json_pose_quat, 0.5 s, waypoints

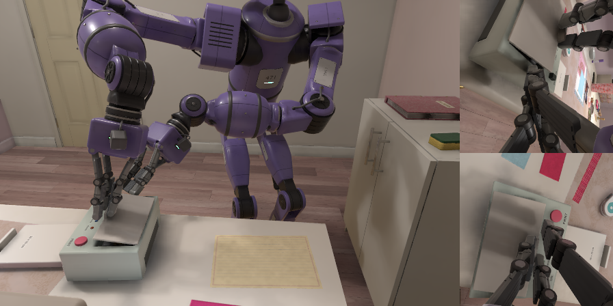R 604 -524 111, 25 -29 -92, -21 -95 24, 5. L 487 -490 78, 49 -69 -54, 29 -45 84, 0. Camera 1139 -411 449, -88 21 -43, 24 97 -1
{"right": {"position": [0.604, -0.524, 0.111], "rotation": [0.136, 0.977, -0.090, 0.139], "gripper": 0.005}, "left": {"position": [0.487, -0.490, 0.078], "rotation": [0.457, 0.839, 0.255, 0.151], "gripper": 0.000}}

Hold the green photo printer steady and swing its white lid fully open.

{"right": {"position": [0.609, -0.508, 0.129], "rotation": [0.269, 0.953, -0.074, 0.118], "gripper": 0.000}, "left": {"position": [0.487, -0.490, 0.067], "rotation": [0.448, 0.843, 0.262, 0.140]}}
